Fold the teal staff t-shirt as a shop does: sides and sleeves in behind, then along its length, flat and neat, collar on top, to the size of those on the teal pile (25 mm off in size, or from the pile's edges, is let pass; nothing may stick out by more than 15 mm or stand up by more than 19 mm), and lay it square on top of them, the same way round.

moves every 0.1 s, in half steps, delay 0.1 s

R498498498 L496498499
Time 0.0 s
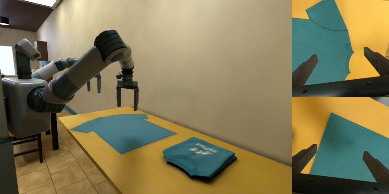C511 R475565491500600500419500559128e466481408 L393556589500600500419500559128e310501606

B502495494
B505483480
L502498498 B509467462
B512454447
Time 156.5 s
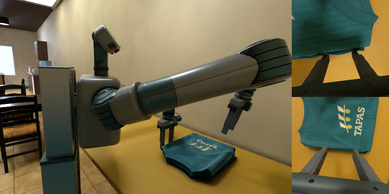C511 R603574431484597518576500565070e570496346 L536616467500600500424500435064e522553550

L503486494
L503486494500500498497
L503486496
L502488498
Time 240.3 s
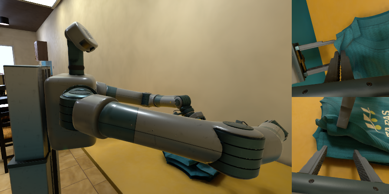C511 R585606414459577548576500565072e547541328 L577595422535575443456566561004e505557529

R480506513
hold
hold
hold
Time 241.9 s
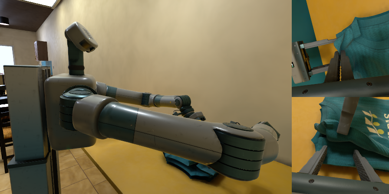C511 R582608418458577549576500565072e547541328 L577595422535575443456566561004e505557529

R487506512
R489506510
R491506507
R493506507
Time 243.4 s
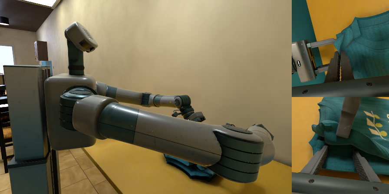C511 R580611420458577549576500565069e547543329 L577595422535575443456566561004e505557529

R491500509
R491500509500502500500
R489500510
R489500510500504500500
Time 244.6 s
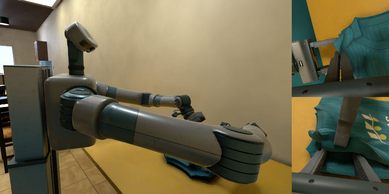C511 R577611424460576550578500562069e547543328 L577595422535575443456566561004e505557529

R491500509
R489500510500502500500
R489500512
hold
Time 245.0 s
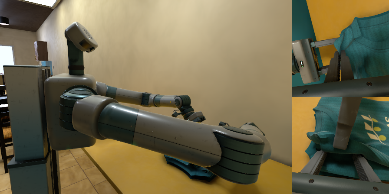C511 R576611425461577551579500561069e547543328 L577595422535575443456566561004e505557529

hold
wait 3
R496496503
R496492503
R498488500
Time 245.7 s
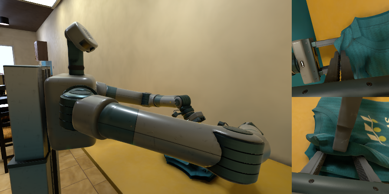C511 R576611426461577551580500561069e547543328 L577595422535575443456566561004e505557529

R500486498
R501484496
R503484496
R507484491498500498500
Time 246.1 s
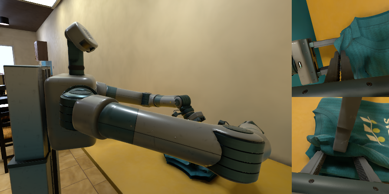C511 R576609426461576551580500561069e547542327 L577595422535575443456566561004e505557529

R512484486
R519482479496498497500
R525482476495498495500
R531480472495496495500e506480511
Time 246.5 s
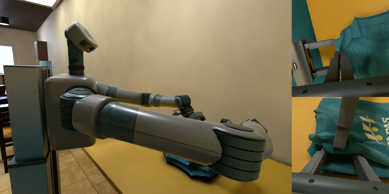C511 R579606423462578550579500561069e547540327 L577595422535575443456566561004e505557529

R534480467493496495500
R537480463493496495500
R538480465491496495500
R527486474493496495500
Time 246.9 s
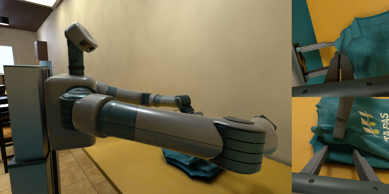C511 R585603417463580546578500563069e548537328 L577595422535575443456566561004e505557529

R514490486
hold
hold
hold
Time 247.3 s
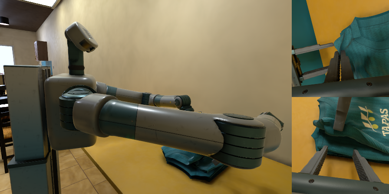C511 R588602414464582544577500564069e548536329 L577595422535575443456566561004e505557529

hold
R520494499498500498500 L498498500500500502500
R542488494496498497500 L498500498503500504500
R558484494493498495500 L499500496504500503500
R560484494493498493500 L499502496509500505500
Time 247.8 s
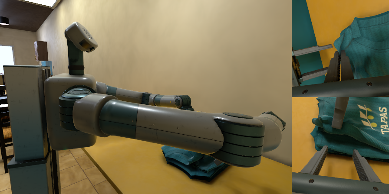C511 R592601414464583543577500564069e550535334 L577595422534576444455565561004e506556528

R558484496493498493500 L499502496509500507500
R554484497491498491500 L499502494511498509500
R552486499491500491500 L501504492513498510500
R551488501491500491500 L503506490516498512500
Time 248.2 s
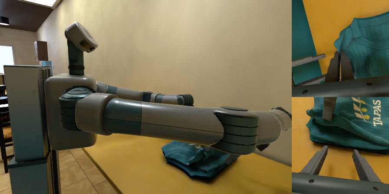C511 R603599413467586539576500565069e553533343 L577596421530580448452560565004e508553524

R551490501491500491500 L505508489518496514500
R549492504488500489500 L504510487520496515500
R545492506488500489500 L504510487520496515500
R537492507488500489500 L504510487520496515500
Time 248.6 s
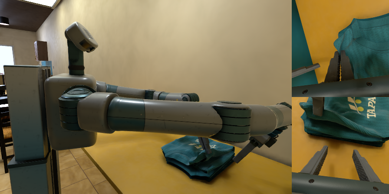C511 R612598413471590534576500565069e555532353 L578598419524587458447548569004e512548514

R527494504 L504512487520496515500
R514496502495500495500 L505512489520496515500
L503512490522496513500
L503512490522496513500
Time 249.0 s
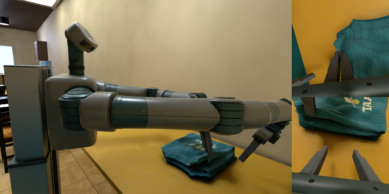C511 R617597413474592530576500565069e555531358 L580601417516594469441534573004e516543502

L501514490522496511500
L501516490522496511500
L501514492519498510500
L501514492519498510500
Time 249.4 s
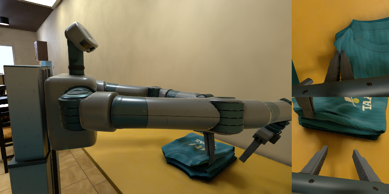C511 R617597413475592530576500565069e555531358 L580603414510598482437520575004e517540489

L501516494517498508500
L499516494515496506500
L499516496515498504500
L499514496512498502500
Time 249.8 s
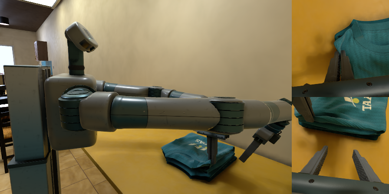C511 R617597413475592530576500565069e555531358 L581606413505600491436510576004e517539479

L498510498508498503500
hold
hold
hold
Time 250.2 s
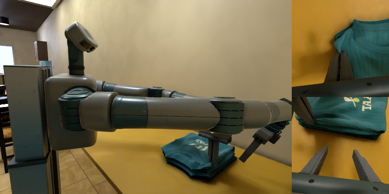C511 R617597413475592530576500565069e555531358 L581608413503600496435505576004e517539475

hold
L498498500
hold
R494496501
hold
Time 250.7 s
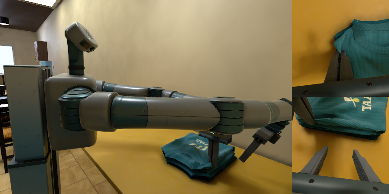C511 R617597413475592530576500565069e555531358 L581608413503600496435505576004e517539474

hold
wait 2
L496496501500500498516
L498496498500500500528
L501494496
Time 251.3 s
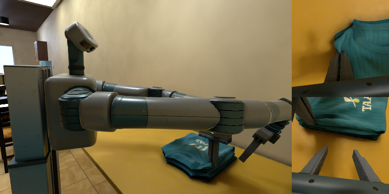C511 R617597413475592530576500565069e555531358 L581608412504600496435505576028e517539475

L503492494500500500510
L505490491
L505486491500500498504
L505478493
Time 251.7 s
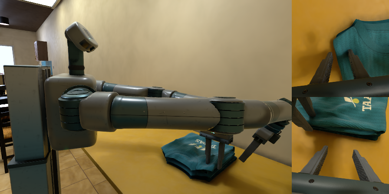C511 R617597413475592530576500565069e555531358 L582607411503600496435505576046e517538471

L501468496
L498454500
L494450503
L494460503
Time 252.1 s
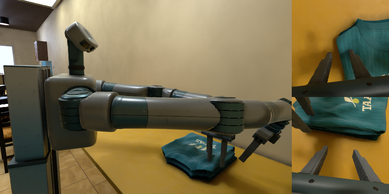C511 R617597413475592530576500565069e555531358 L583602410504600496435505576046e517535471

hold
hold
hold
R494496501 L495490505500494500503
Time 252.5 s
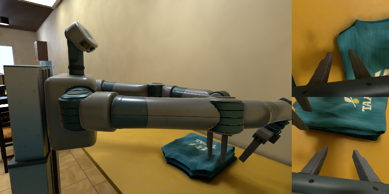C511 R617597413475592530576500565069e555531358 L583598410504600496435505576046e517533471

R494492501 L493482511498486500500
R494488501 L492476515496480501500
R494486501 L490474519496476499500
R494486503498500498500 L489470524496474499500
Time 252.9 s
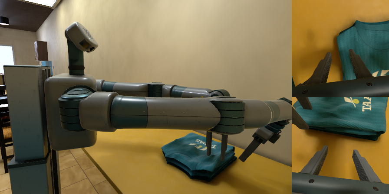C511 R617596413475592530576500565069e555530358 L582596412504600495429506570049e517532474

R494484503 L487468526496470499503
R494482503 L486466530494468499500
R492480503 L484464532494468499500
R490480503 L483464539494466499500
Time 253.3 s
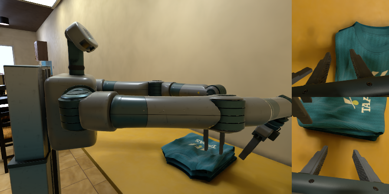C511 R616594414475592529576500565069e555528357 L581591416506600494418509556052e517529483

R490478503498500498500 L480464545494464501504
R491476505 L476462550492462501500e495498567
R491476505 L475460556492460501500
R489476508 L470460565490460499500
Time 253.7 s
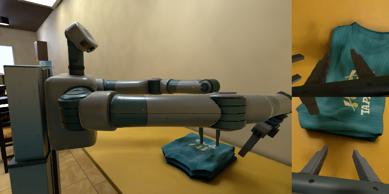C511 R616590414476593528576500565069e555526356 L578585423508599491408511537056e517528496

R487476508498500498500 L466460575490460499505
R487472508 L459460586488460500500
R487470508 L456460593488458500500
R485470508498500498500 L454460595486458500500
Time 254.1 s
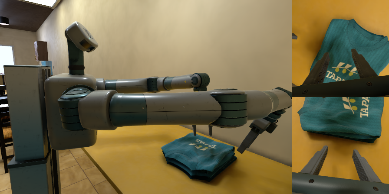C511 R614587415477593527576500565069e555523355 L573579436512598487402513513061e513526514

R481470511 L456462595486458502504
R478470515498500498500 L460468590488460504500
R476468517498500498500e497478504 L464472581488460504500
R475468522498500498500 L469478571488462504500
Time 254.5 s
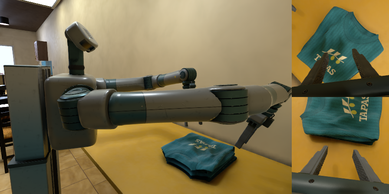C511 R611582417477594526576500565069e554520354 L566573452515597483402513488065e506526532

R473468522498500498500 L474480562488464504503
R469468524498500498500 L479482555491464505500
R467470525498500498500 L482486549491466505500
R467470527498500498500 L484488545493468505500
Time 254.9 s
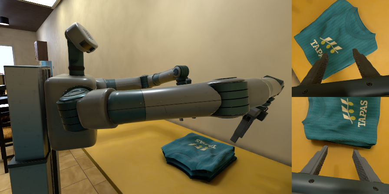C511 R607577421479595525576500565069e553516353 L562569463517596480407510466068e500526542

R467470527498500498500 L485488540493470505500
R469470526498500498500 L489490536493472505500
R469470526 L490490532493472505500
R471472524500500498500 L492494527492474503500
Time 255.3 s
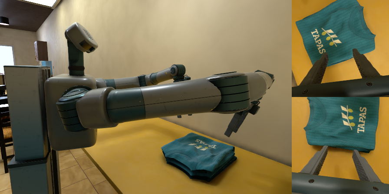C511 R602572425480595523576500565069e552513352 L560568469518596479414505449068e496527547

R471476524498500498500 L493494523494476503500
R473478522 L495496521494480503500
R476480519498500498500 L496496517496484503500
R483486512 L497498510498490502500
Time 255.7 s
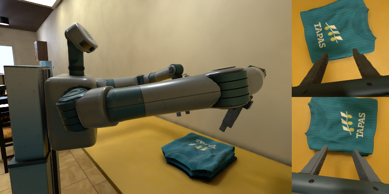C511 R598568429481596522576500565069e552510353 L560567473519596478422501438068e494527551

hold
L498498500500498500500
hold
hold
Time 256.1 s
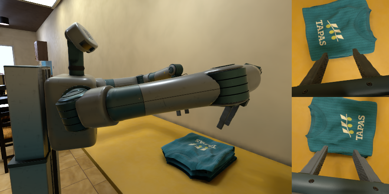C511 R597567430481596522576500565069e552509353 L560567474519596478424500435068e494527551

hold
R496518497497500496497 L475500495500500500511
R493538491495500495495 L452504488500500500520
R490554487491500493500 L435506482
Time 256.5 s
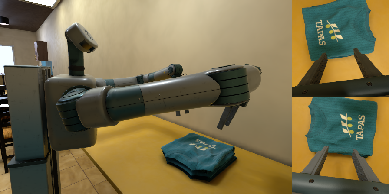C511 R597570430482596521576500565064e552510352 L557567473519596478424500435088e493527552

R490556489491500491497e501512494 L433506483500500500509
R492556489491500491500 L437504482
R494554489491500491497 L439504484500500502507
R494552489491500493500 L441504484
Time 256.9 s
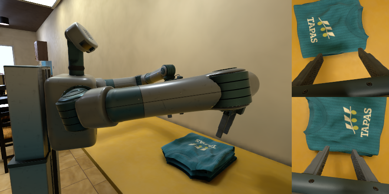C511 R596580428487598515576500565058e552512350 L546569470520596478424501435104e490528555

R493550491491500493500 L443504483500500502507
R493550491491500493500 L446504485
R493548493493500491496 L448504485498500500506
R493546493493500491500 L452504486
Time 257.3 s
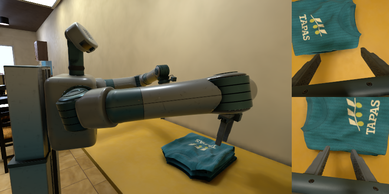C511 R595589426491599510576500565054e552515349 L537570468520596478424501435117e489528556

R495544493493500491500 L456504488498502500504
R495544491491500493500 L460502489
R495544493491500493496 L464502491500500500504e495492505
R493540495491500493500 L469502492e496492503
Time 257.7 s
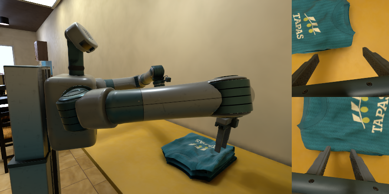C511 R594597425496600506576500565050e553517349 L530570466520595478424500435125e488528557

R493538495493500493500 L471502492e498494500
R496534497493500495500 L475500493e500504500
R498530498496500497500 L479500495500502502503e502504498
R498526500496500497500 L485500496
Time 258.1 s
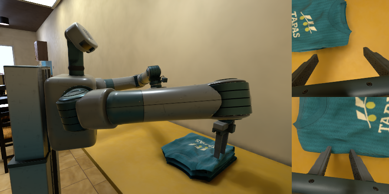C511 R594603424499600501576500565050e553519351 L526571465520596478424501435128e488527557

R498524498 L490500497
R498522498 L494500499500500500500
R498520498
R498516500
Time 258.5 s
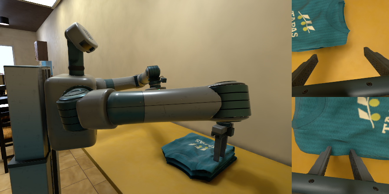C511 R594608424500600500576500565050e554521351 L525571464519596478424500435128e488527557

R498514500e501502508
R498510500e501500508
R498510500e501504506
R498508500
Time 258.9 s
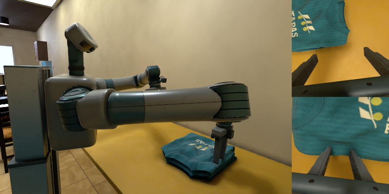C511 R594610424500600500576500565050e554521352 L525571464519596478424500435128e488527557

R498508500
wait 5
L498498498
hold
hold
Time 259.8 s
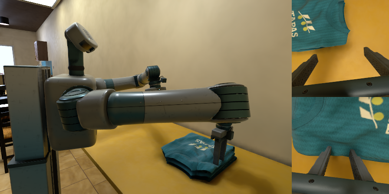C511 R594611424500600500576500565050e554522352 L525571464519596478424500435128e488527557

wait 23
R498490500
R498478500
R498468500
R498466498
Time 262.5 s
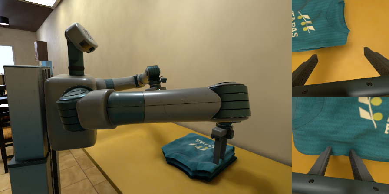C511 R594608424500600500576500565050e554520352 L525571464519596478424500435128e488527557

R496466499
R498468498
R498470500
R502472500500500500503
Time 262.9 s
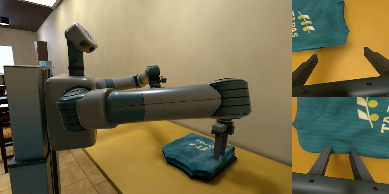C511 R594603424500600500576500565050e553518351 L525571464519596478424500435128e488527557

R506474497502500502500
R511474492507500505504
R517476490511500509500
R524478485514500512506
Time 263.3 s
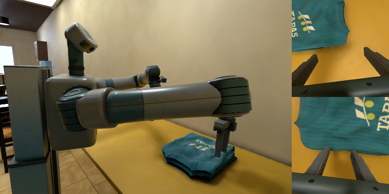C511 R596599423497600503576500565057e553517350 L525571464519596478424500435128e488527557

R530480484518500514500
R536480481520500515507
R540480479522500517500
R540482479521500519500
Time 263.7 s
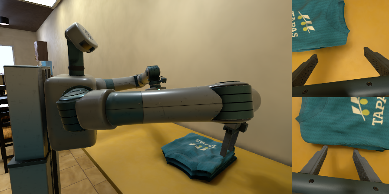C511 R602596420488598514576499565070e553521347 L525571464519596478424500435128e488527557

R528488484516500514500
hold
hold
hold
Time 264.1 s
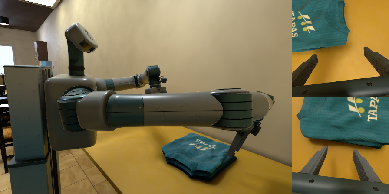C511 R606595418482596521576500565070e553524348 L525571464519596478424500435128e488527557

hold
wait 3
R500498500
hold
hold
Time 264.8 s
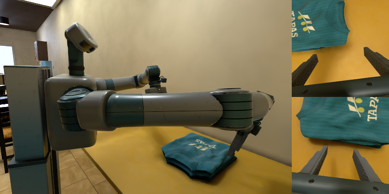C511 R606595418482596521576500565070e553524348 L525571464519596478424500435128e488527557

hold
R490490499498500500504
R482482498498500500509
R473472497
R467468496500500498506
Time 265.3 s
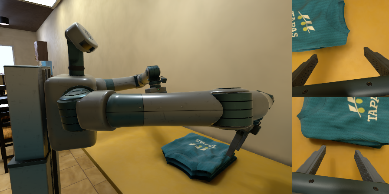C511 R605593418482596521576500565079e553522346 L525571464519596478424500435128e488527557

R463466495
R459464495500500498507
R457460496
R455458496498500500507e489470481
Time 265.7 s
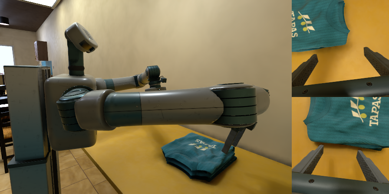C511 R599588417484596520576499565092e551519341 L525571464519596478424500435128e488527557

R455456494
R453454494498500500507
R451454494
R451454494500498500507
